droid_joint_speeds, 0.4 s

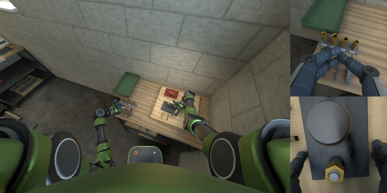R joints 19 26 45 17 -110 1, 526 -308 35, 11 23 -97, 90 -44 0, 124, tips 0 -71 146, 12 70 147, -12 70 147. L joints 20 -15 110 58 -82 40, 502 217 188, 73 -13 -67, -17 -98 0, 0, tips 0 5 145, 12 -4 146, -12 -5 146. Torso joints 836. Base. Head 0 58. Camera 102 -1 967, 53 0 -85, 0 -100 0

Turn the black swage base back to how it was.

[0.00, 0.00, 0.00, 0.00, 0.00, 0.00, 0.15, 0.000, 0.026, 0.000, 0.000, -0.025, 0.000, 0.000, -0.025, 0.000, 0.00, 0.00, 0.00, 0.00, 0.00, 0.00, 1.00, 0.000, 0.000, 0.000, 0.000, 0.000, 0.000, 0.000, 0.000, 0.000, 0.000, 0.000, 0.000, 0.000, 0.00, 0.00]
